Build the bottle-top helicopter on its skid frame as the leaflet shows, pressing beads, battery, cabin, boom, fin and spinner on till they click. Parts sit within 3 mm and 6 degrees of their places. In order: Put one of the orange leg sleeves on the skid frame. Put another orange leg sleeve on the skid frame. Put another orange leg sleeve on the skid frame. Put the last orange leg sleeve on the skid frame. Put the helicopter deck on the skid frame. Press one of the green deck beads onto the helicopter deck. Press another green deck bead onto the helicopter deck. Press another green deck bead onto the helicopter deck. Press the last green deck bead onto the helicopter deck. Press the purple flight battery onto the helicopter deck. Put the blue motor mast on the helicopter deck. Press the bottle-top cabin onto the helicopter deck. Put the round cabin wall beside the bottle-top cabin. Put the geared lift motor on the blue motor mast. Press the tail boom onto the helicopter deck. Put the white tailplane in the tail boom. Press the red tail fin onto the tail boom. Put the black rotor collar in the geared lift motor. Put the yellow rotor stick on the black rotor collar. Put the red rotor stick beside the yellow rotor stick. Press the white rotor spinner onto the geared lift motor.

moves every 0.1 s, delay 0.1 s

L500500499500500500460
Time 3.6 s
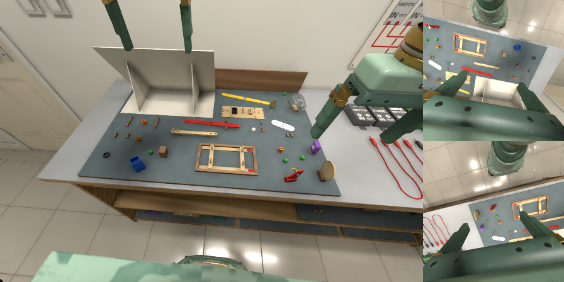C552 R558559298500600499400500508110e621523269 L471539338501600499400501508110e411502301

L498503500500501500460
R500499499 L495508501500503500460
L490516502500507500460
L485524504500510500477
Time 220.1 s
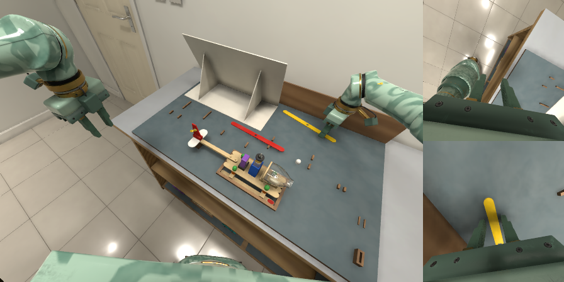C552 R609628360500600500424500435034e602556290 L422588329501600500538500593033e370534278

hold
hold
R500501500500500500467
hold
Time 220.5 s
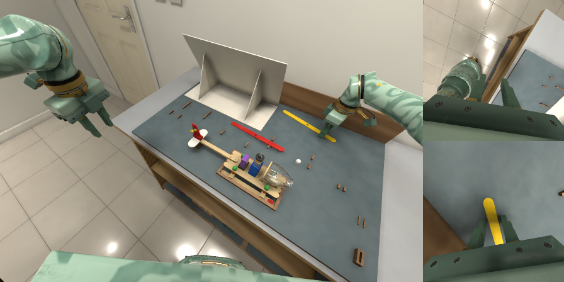C552 R609629360499600500424499435019e601556291 L422588329501600500538500593033e370534278

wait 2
R501500500
R501494500
R499486499500498500500
R493476496500494500500
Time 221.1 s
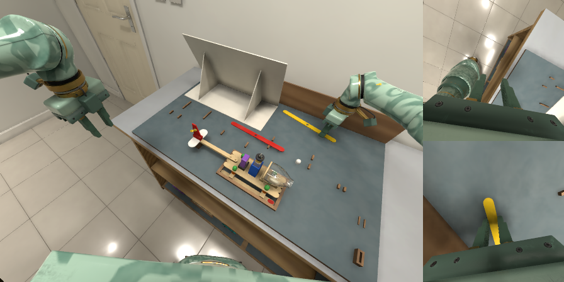C552 R609628360500600500424500435019e602556290 L422588329501600500538500593033e370534278

R486469492500489500500
R474464487500481500500
R462464482499472501500
R454467478499466501500
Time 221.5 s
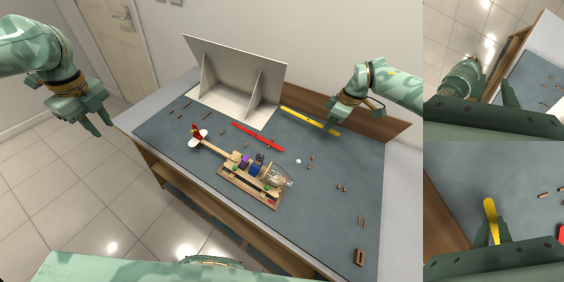C552 R601614356500600501440501420019e611546284 L422588329501600500538500593033e369534278

R452471476499464501500
R451475475499463500500
R451476475499463500500
R450475476499463501500
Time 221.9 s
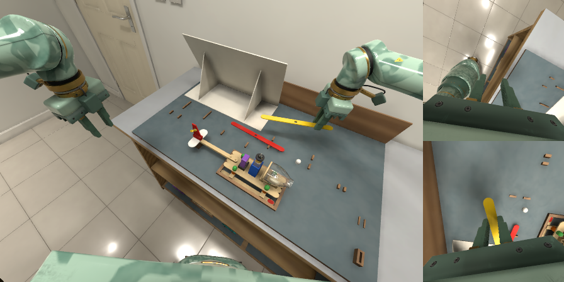C552 R581602346500600500489500401019e614539282 L422588329501600500538500593033e370534278

R450475476499463501500
R450476475499463500500
R450477476499463500500e487480510
R452480476499464500500
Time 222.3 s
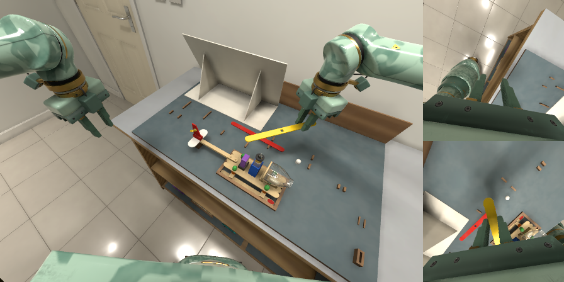C552 R560592336500600500542500409019e610532285 L422588329500600500538500593033e370534278

R456485478499467500500
R463495482500472501500
R472504487500479501500
R485509492500488501500
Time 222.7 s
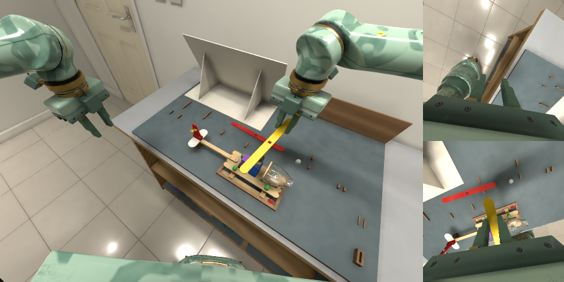C552 R543588328500600500577500437019e604529289 L422588329501600500538500593033e370534278

R494509496500495500500
hold
R500501499
hold
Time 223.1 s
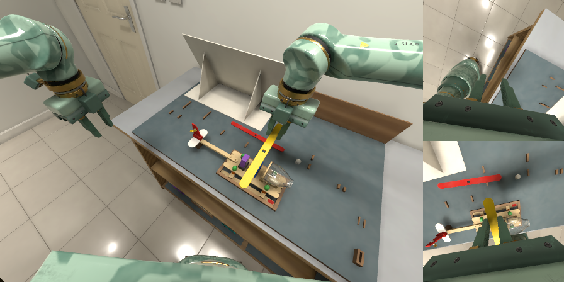C552 R541591326500600500582500443019e603530290 L422588329501600500538500593033e370534278

hold
R500500500
R499502500499500501500
R499504500498500501500
R499505500498500501500
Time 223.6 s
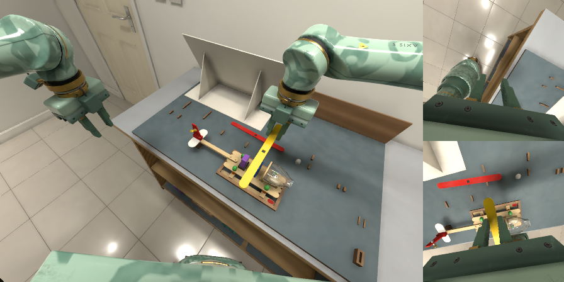C552 R540592326499600498582499443019e603531290 L422588329501600500538500593033e370534278

R499505500
R499505500
R499505500
R500505499
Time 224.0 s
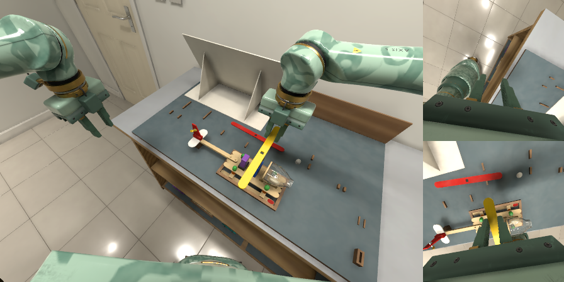C552 R540594326499600497582499443019e603533291 L422588329501600500538500593033e370534278

R500505499
R500505499
R500505500
R500505500
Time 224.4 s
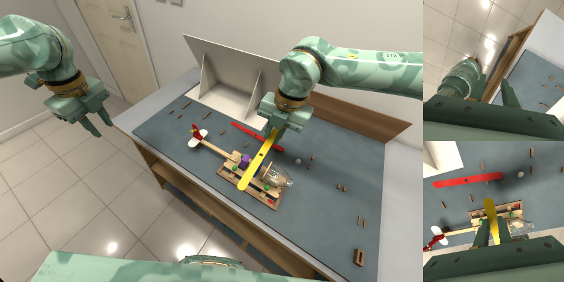C552 R540597326499600497582499443019e603534291 L422588329501600500538500593033e370534278

R500504499
R500502499
hold
hold
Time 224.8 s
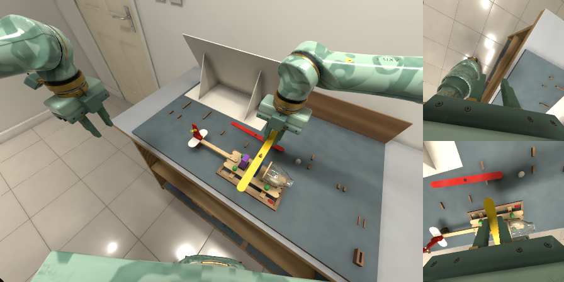C552 R540598326499600497582499443019e603535291 L422588329501600500538500593033e370534278

R500500500500500500511
hold
hold
hold
R500496499
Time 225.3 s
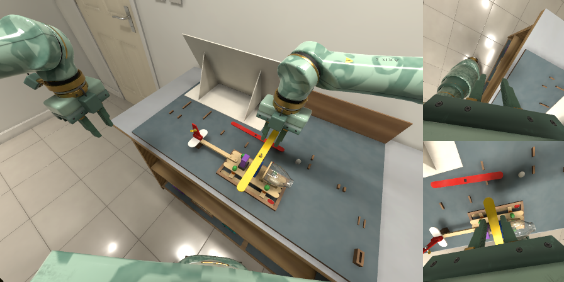C552 R540598326499600497582499443030e603535291 L422588329501600500538500593033e370534278

R500489499
R500481502500497500500
R500473506500492500500
R499477513499484500500
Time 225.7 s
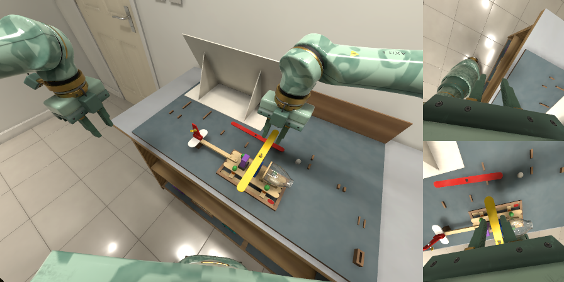C552 R540593327499600497584499445030e602530291 L422588329501600500538500593033e370534278

R498490521499473500500
R497505527500466500500
R497513529500463500500
R497518529500463500500
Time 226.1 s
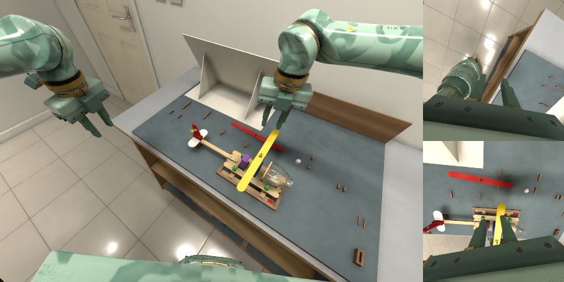C552 R539590337500600496599499484030e595528295 L422588329500600500538500593033e370534278

R497520529500464500500
R498523529500463500500
R498525529500464500500
R498531527500465500500
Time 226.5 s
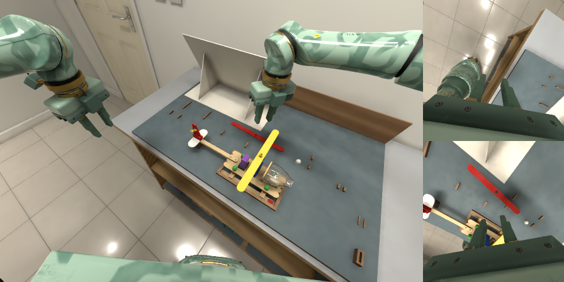C552 R538599349502600495593500537030e584532301 L422588329500600500538500593033e370534278

R498538526501467500500
R498540521501474500500
R499536512501484500500
R500528505501492500500
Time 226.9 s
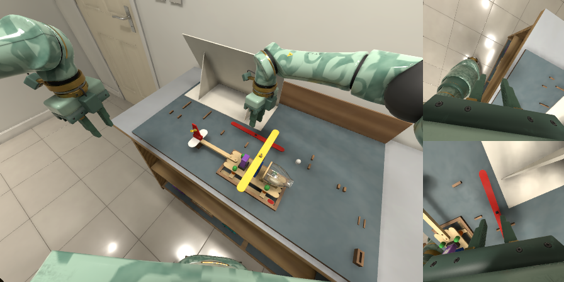C552 R536614359503600495569501572030e574542304 L422588329500600500538500593033e370534278

R500520502
R500510500501499500500
hold
hold
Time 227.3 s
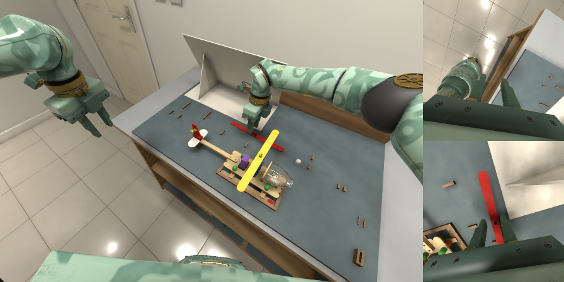C552 R536622360503600496565501576030e573546304 L422588329501600500538500593033e370534278

R500500500
hold
hold
hold
R500504500499500501504
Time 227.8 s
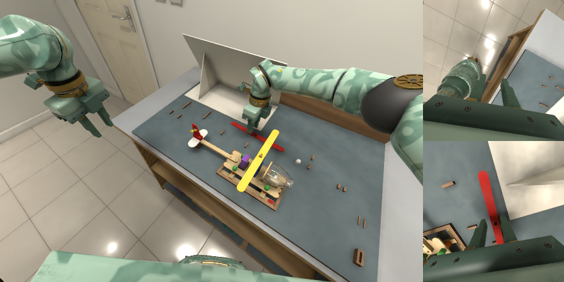C552 R536622360503600496565501576030e573546304 L422588329501600500538500593033e370534278

R500508500497500502500
R499511500498500502500
R499512500499500502500
R500509499
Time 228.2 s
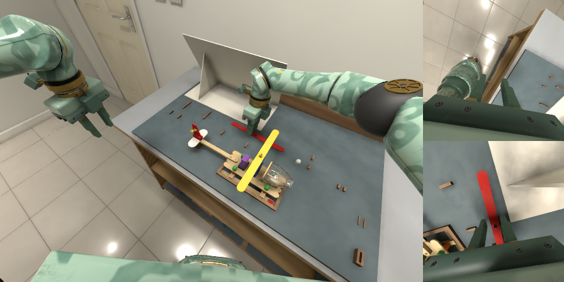C552 R536625360501600493565504576032e571548304 L422588329501600500538500593033e370534278

R500505500
hold
hold
hold
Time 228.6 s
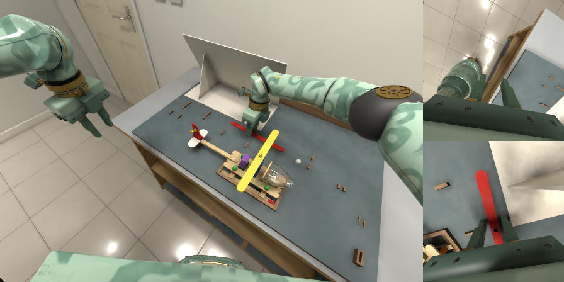C552 R536628360500600493565505576034e570550304 L422588329501600500538500593033e370534278

R500499499500500500466
hold
hold
hold
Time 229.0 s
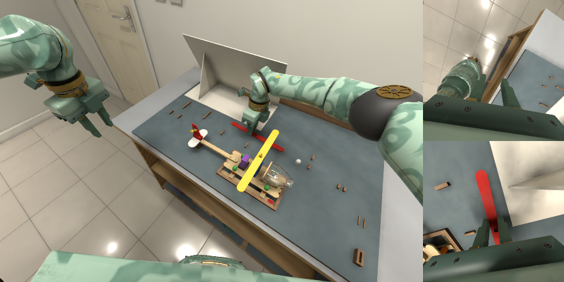C552 R536628360500600493565505576019e570550304 L422588329501600500538500593033e370534278

R500496500
R500490500
R500480500
R500470500
R500459499
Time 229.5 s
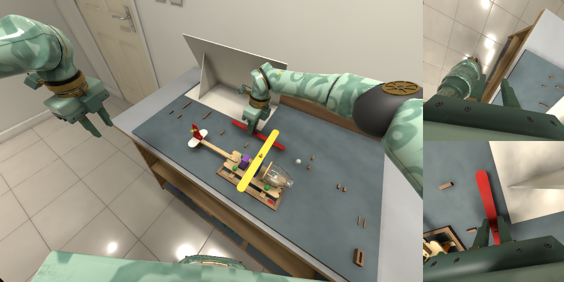C552 R536622360500600493565505576019e572545304 L422588329501600500538500593033e370534278

R500450498
R498444494
R496444486500499500500
R494449475
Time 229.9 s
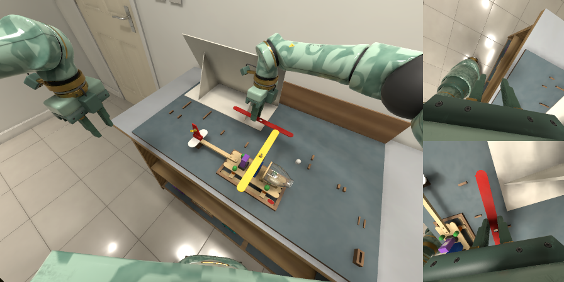C552 R535600359500600494565505576019e577531303 L422588329501600500538500593033e370534278

R491461463501498500500
R489475453501497500500
R487488446501496500500
R487498444501497500500
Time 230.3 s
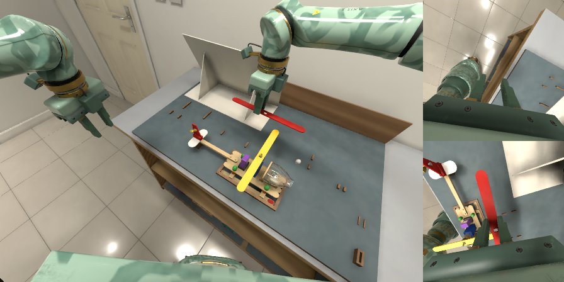C552 R532586345501600496563502578019e585523299 L422588329501600500538500593033e370534278

R487504446501497501500
R489507453500497501500
R491509461500497500500
R493509473500498500500
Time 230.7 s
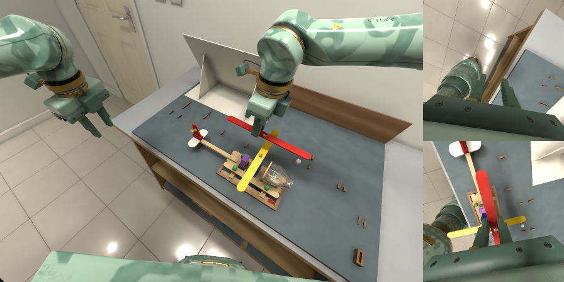C552 R527587321501600499559500581019e593522295 L422588329501600500538500593033e370534278

R496509484
R498506493
hold
R500501499
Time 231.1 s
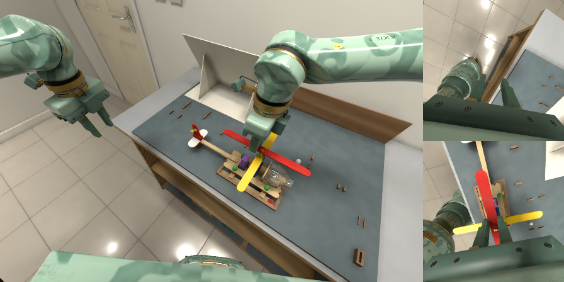C552 R525590315501600499558500582019e593523295 L422588329501600500538500593033e370534278

R500500499
hold
R500500500501500500500
R500502500501500499500
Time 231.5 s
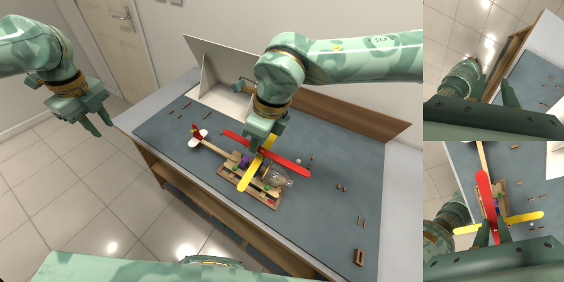C552 R525591315501600500558500582019e594524295 L422588329501600500538500593033e370534278

R501503499501500499500
R501504499502500498500
R501504500
R500503500502500498500
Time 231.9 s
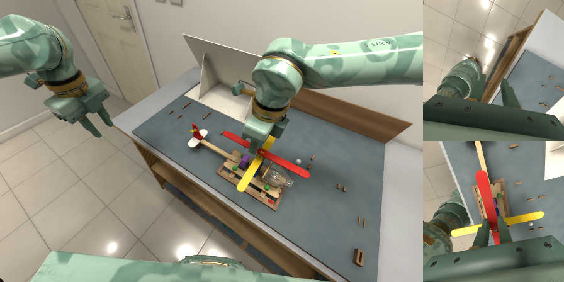C552 R526592315503600502557497582019e593524295 L422588329501600500538500593033e370534278

R500503500
R500504500
R500505499
R500505499
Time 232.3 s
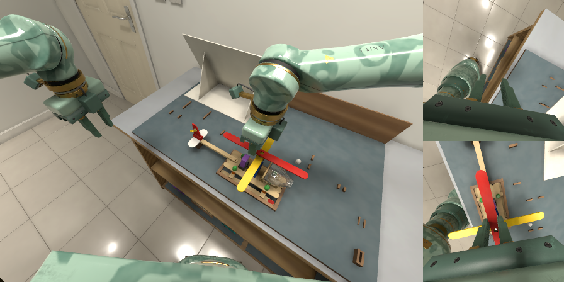C552 R526594316504600503558495582019e592524296 L422588329501600500538500593033e370534278

R500505499
R500505500
R500505500
R500504500
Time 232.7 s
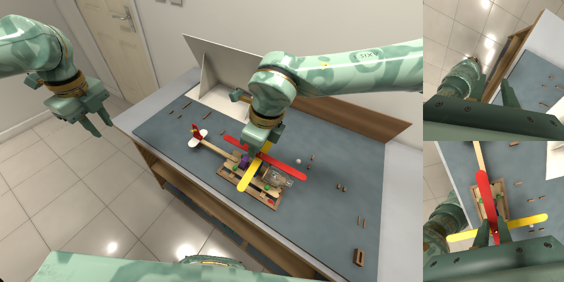C552 R526597316504600503558495582019e592526296 L422588329501600500538500593033e370534278

R500503499
hold
hold
R500500500
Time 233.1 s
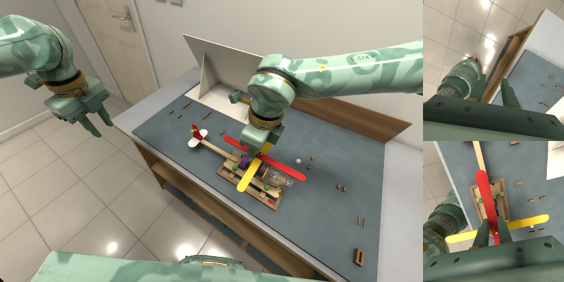C552 R526597315505600503557495582019e592526296 L422588329501600500538500593033e370534278

hold
hold
hold
hold
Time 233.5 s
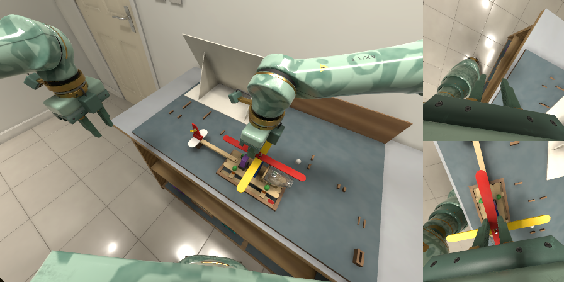C552 R526597315504600503557495582019e592526296 L422588329501600500538500593033e370534278

hold
R500499499500500500511
hold
hold
R500500500
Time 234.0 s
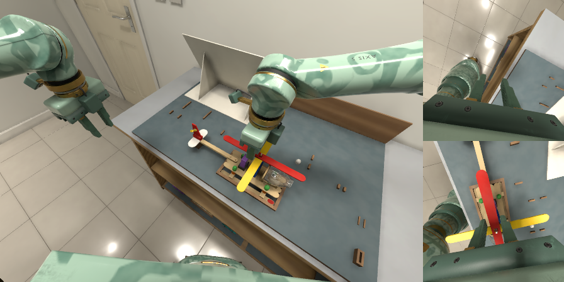C552 R526597315504600503557495582030e592526296 L422588329501600500538500593033e370534278

R500496500
R500490500
R504482500501502500500
R512476502500505500500
R527481505499512501500
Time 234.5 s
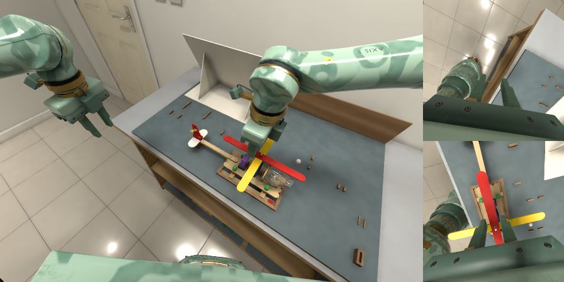C552 R527592316504600503559495580030e594522294 L422588329501600500538500593033e370534278

R543494509499520501500
R554509511499525501500
R556518512499526501500
R554525511500526501500
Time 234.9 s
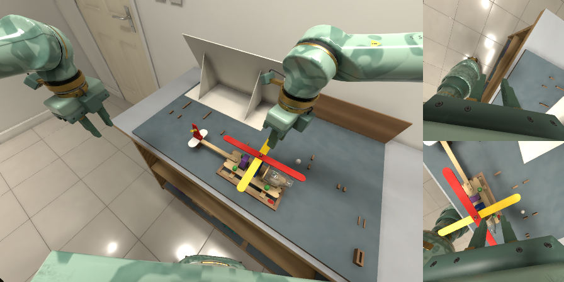C552 R545591320503600501580497559030e609526284 L422588329501600500538500593033e370534278

R551528510500524501500
R547533509500522501500
R540537509500519501500
R530537506500514500500
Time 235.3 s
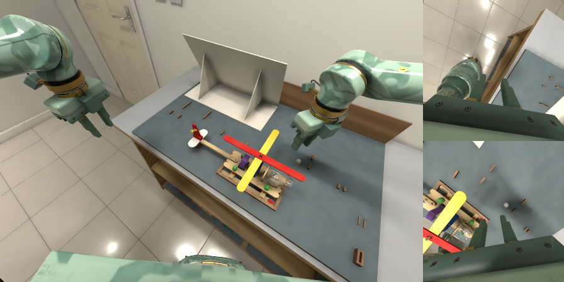C552 R566604324501600499596500529030e618535276 L422588329501600500538500593033e369534278

R519533504501509500500
R509526502501504500500
R504517500
R501509500
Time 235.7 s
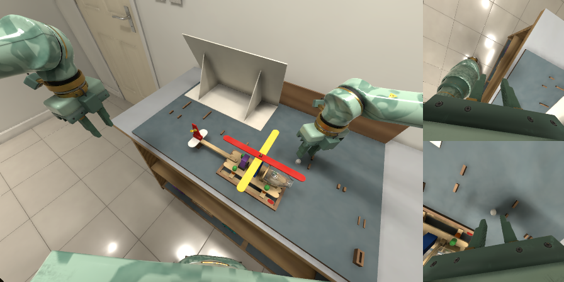C552 R573616326500600499598500517030e620540275 L422588329501600500538500593033e370534278

R500504500
hold
hold
hold
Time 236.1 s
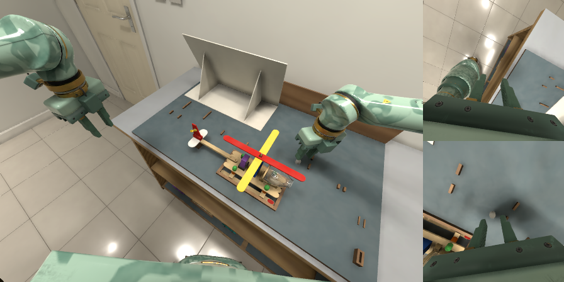C552 R573619326500600500598500518030e619541275 L422588329501600500538500593033e370534278

R499503500500501500500
R498508500
R498513500
R499515500
R499515499
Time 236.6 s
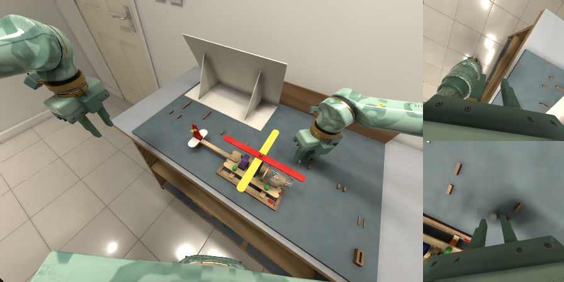C552 R573623326500600500599500517030e619544276 L422588329501600500538500593033e370534278

R500512500
R500508499
R500504499
hold
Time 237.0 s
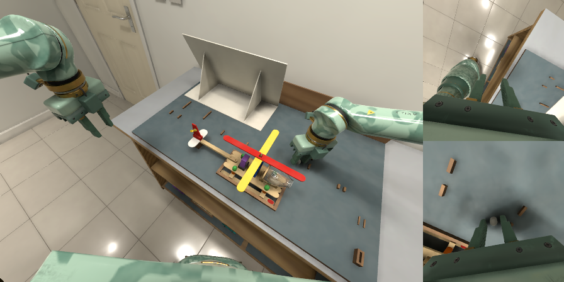C552 R573628326500600500599500517030e618546277 L422588329501600500538500593033e370534278

R500500500
hold
hold
R500500499500500500470
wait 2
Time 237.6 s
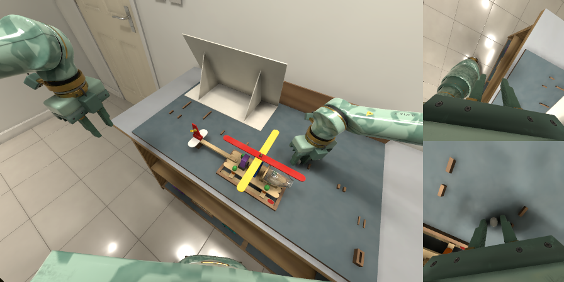C552 R573628326500600500599500517015e618546277 L422588329501600500538500593033e370534278

R500499500
R500498500
R500493500
R499487499
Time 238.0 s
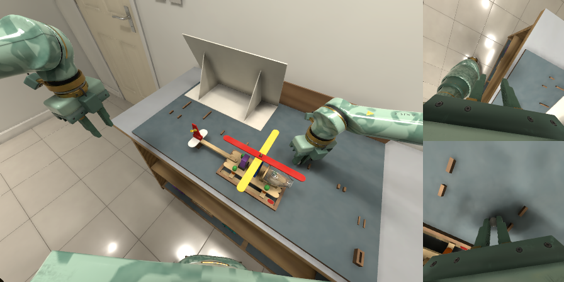C552 R573627326500600500599500517015e618545277 L422588329501600500538500593033e370534278

R497477499500499500500
R494468498500497500500
R485460496500492500500e499477501
R476456492499488500500
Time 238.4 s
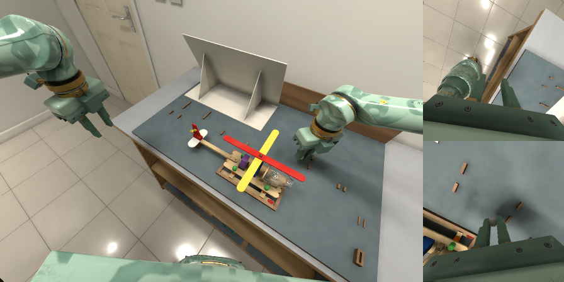C552 R570614325500600500598500522015e619539276 L422588329500600500538500593033e369534278

R467458489499483500500
R461464487499480500500
R457470486499478500500
R454473485499477501500
